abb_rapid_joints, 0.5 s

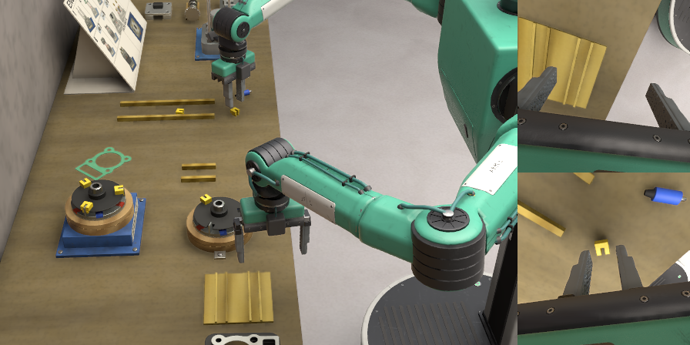R joints 88 57 -99 97 88 -79 88, 595 -357 46, -1 1 -100, -74 -67 0, 30. L joints 91 52 -99 108 89 -83 -28, 556 262 84, 0 0 -100, -99 -10 0, 110. Torso joints 579. Camera 655 1341 1082, -6 -80 -60, -100 8 -1
T_ROB_R: MoveAbsJ [87.8,57.5,-99.3,97.1,87.7,-79.0,87.7], vmax, fine, tool0;
T_ROB_R: g_MoveTo 29.9;
T_ROB_L: MoveAbsJ [91.4,52.4,-98.5,108.1,88.5,-82.6,-28.2], vmax, fine, tool0;
T_ROB_L: g_MoveTo 109.7;
Set_torso [579.2];

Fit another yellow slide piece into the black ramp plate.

T_ROB_R: MoveAbsJ [87.8,57.3,-99.3,97.2,87.7,-79.0,88.0], vmax, fine, tool0;
